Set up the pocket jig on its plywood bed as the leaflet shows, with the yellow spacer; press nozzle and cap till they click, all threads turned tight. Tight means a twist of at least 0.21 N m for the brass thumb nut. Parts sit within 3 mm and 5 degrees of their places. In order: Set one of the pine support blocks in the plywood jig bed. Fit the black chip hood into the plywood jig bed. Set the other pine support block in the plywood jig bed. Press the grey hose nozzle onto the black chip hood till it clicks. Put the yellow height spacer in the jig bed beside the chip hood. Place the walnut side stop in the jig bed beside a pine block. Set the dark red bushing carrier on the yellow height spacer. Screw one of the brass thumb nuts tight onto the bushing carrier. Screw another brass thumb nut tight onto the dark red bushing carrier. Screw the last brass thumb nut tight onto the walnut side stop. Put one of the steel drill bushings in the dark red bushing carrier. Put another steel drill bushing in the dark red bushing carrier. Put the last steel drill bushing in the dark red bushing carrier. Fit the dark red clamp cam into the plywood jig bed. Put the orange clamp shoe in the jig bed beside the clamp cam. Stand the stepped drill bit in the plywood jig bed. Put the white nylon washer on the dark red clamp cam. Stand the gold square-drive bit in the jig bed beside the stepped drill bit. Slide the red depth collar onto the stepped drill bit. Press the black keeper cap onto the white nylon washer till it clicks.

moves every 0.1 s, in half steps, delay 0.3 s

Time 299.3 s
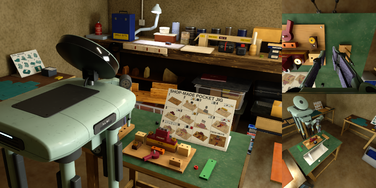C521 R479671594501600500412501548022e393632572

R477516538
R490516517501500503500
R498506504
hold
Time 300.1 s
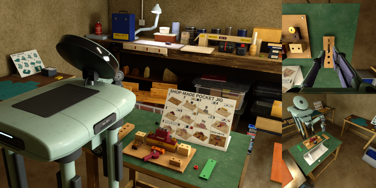C521 R469670610500600500412500548022e392633570

R500544500
R500544500
R500542500
R500534500
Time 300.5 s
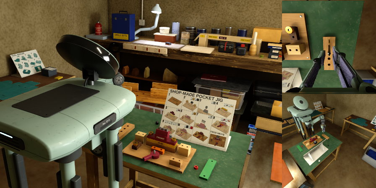C521 R469678610501600500412500548022e390637570

R500524500
hold
R500504500
hold
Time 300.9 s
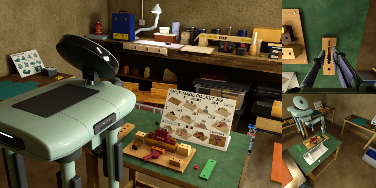C521 R469686610501600500412500548022e389641571

R500500500500500500478
hold
hold
hold
hold
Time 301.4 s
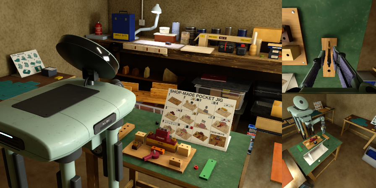C521 R469686610501600500412500548017e389641571

hold
hold
hold
hold
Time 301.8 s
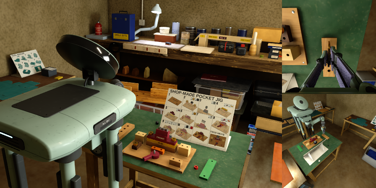C521 R469686610501600500412500548009e389641571

hold
R500492500
R500478500
R500468500
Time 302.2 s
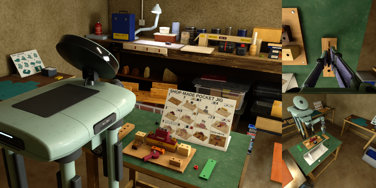C521 R469686610501600500412500548008e389641571

R500464500
R508454492e510468498
R519438482
R538438464
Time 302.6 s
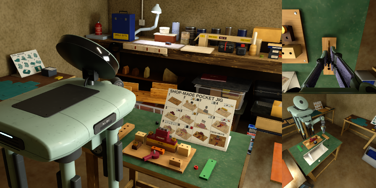C521 R469680610501600500412500548008e390639570

R558456447
R572476436
R577492429e544458524
R578500427e549456524
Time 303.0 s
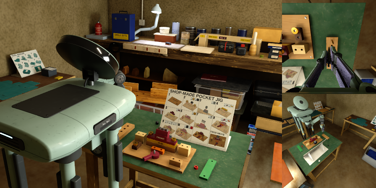C521 R477668602500600501412500548008e395630572

R577500429e557478540
R580500428e566492553
R577500429498500499500e576502560
R577500429e587502560
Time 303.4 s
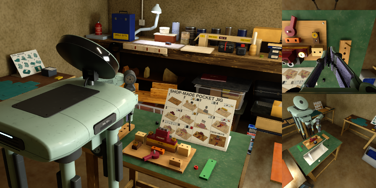C521 R494667587500600501412499548008e405622579

R577500429e598508561
R577500429e602498547
R579500430e611498540
R577500429e619506537
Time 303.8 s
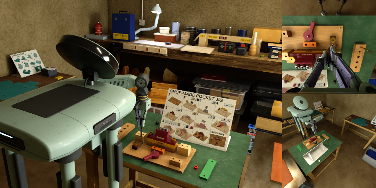C521 R508667574500600500412499548008e424621591

R577500429e620506529
R577502429e623504517
R579502430e625502505
R572508436e612510499
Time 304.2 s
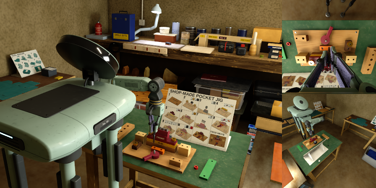C521 R525667558500600500412499548008e449621599

R559520445e597524499
R539528461e567524501
R518530479
R503524493
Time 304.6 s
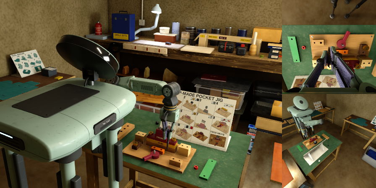C521 R541668544500600500412499548008e475623599

R500512500
hold
hold
hold
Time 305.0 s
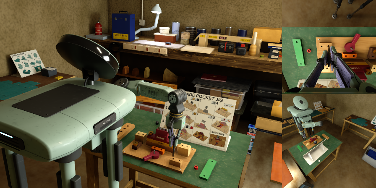C521 R545674539500600500412500548008e479626600

R499504497500498500500
R499508497
R501508498
R501504498501500498500
R501502498
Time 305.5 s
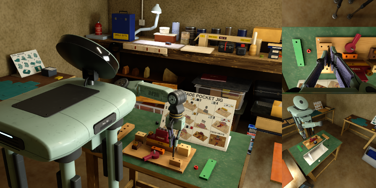C521 R545675539500600500412500547008e479626600

R501502498
hold
R500504500
R500506500
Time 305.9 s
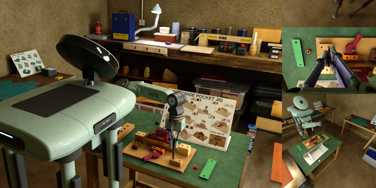C521 R545676539501600500412501547008e479626600

R500506500
R500506500
R500506500
R500504500
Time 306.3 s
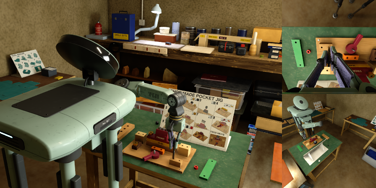C521 R545677539501600500412501547008e479626600

hold
hold
R500512500
R500524500
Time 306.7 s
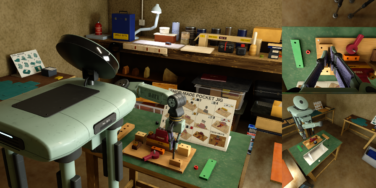C521 R545678539501600500412501547008e479627600

R500528500
R500526500
R500516500
hold
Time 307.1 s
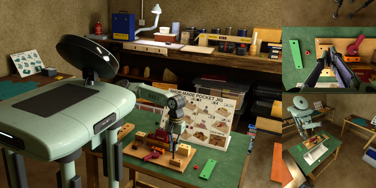C521 R545681539501600500412501547008e479628601

hold
R498502499500500500510
R498502499500500500508
R500500500
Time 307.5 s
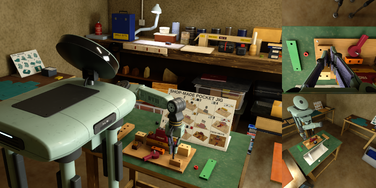C521 R545684539501600500412501547008e480629601

hold
R500486500
R500464500
R500442500
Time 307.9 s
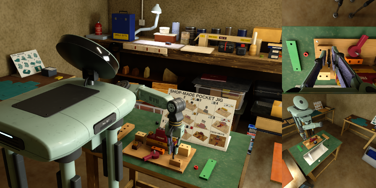C521 R545684539501600500412501547016e479629601

R500424500
R489424515499494502522
R471434540499482502500
R456450566500472500500
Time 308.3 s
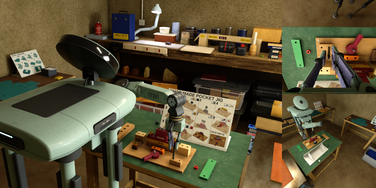C521 R545672539501600500412501548016e479625599

R446468579500470500500
R442476586499470502500
R442480586499470502500
R443480584501470503500
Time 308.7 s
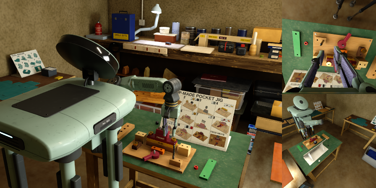C521 R536661551501600500405501532037e464623601

R442480582501470503500e415504489
R451486572499474502500
R462498557502478501500
R478506534502486501500
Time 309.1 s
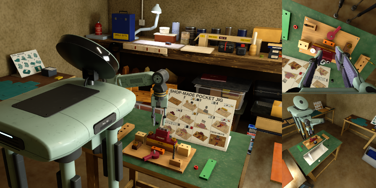C521 R522656571500600499400500507038e445626600

hold
R499502502
R500500500
hold
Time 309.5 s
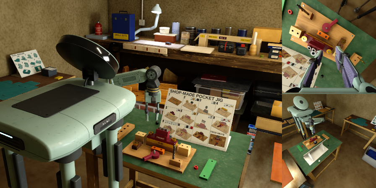C521 R518657577500600500400500499038e437628599

hold
B500502499
B500506497
B500509496
B500512495
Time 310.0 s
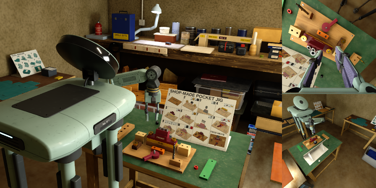C521 R518657577500600500400500499038e437627599

B500515494
B499518492
B499520491
B500523489
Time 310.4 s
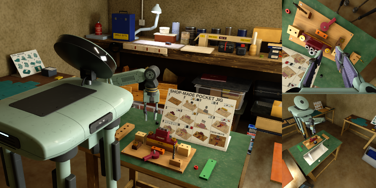C521 R515657579500600500400500501038e434627602

B500526489
B500529487
B499530487
B499532486
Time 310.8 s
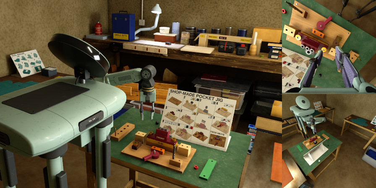C521 R509657581500600500400500504038e430627606

B500534485
B500537483
B500539483
B500541482
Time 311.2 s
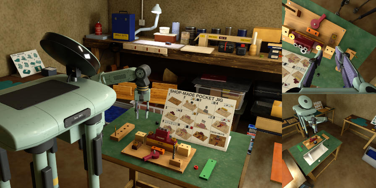C521 R502656584500600500400500508038e424627613

B500542481
B499542481
B499543481
B500544481
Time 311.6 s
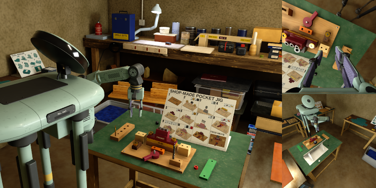C521 R493657589500600500401500514038e416627622

B500545480
B500546479
B500546480
B500547480
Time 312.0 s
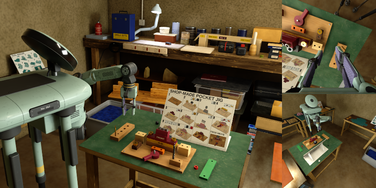C521 R484657594500600500402500519038e409627632

B499546480
B499544480
B500544480
B500544480
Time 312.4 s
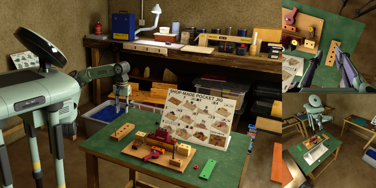C521 R473657602500600500403500526038e401627643

B500543481
B500541482
B500540482
B499538483
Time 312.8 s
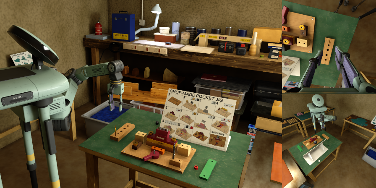C521 R465657608500600500405500531038e395627654

B499536484
B500536484
B500533485
B500531487
